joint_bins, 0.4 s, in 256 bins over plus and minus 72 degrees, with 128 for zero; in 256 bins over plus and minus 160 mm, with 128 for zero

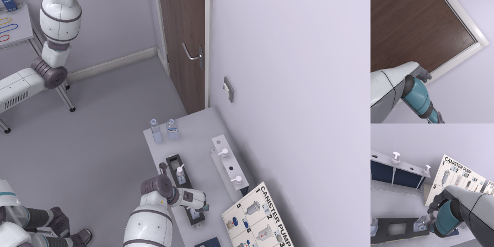R joints 74 79 -82 121 40 -81 100, 559 -476 138, 1 2 -100, 64 -76 -1, 18, tips 22 38 153, 34 77 155, 9 76 154. L joints 76 13 -11 95 46 -66 86, 821 49 769, 30 -96 -1, -96 -30 -2, 119, tips 21 14 152, 30 -130 154, 6 -130 154. Torso joints 556. Camera 312 -803 1458, 31 41 -86, 75 -66 -5

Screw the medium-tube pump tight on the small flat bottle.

127 109 135 111 152 82 193 6 128 129 127 128 128 128 128 128 128 128 128 128 128 128 128 128 255 128 128 128 128 128 128 128 128 128 128
